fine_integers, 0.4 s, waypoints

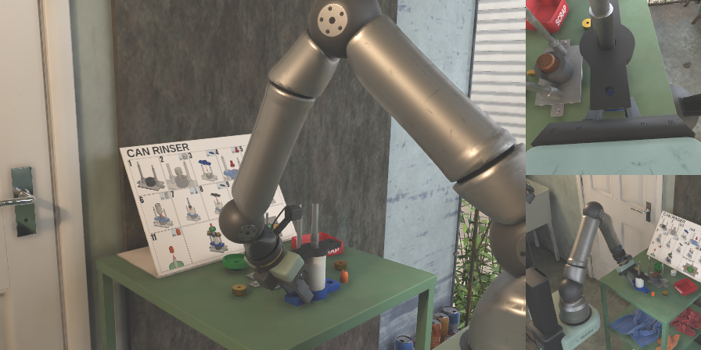R 462 -9 18, 0 -64 -77, -100 0 0, 32. Camera -201 701 450, 72 -67 -20, -68 -73 1
46157,-899,1767,18176,-18186,6571,3162

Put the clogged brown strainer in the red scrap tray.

46153,-783,1810,18181,-18190,6569,4462
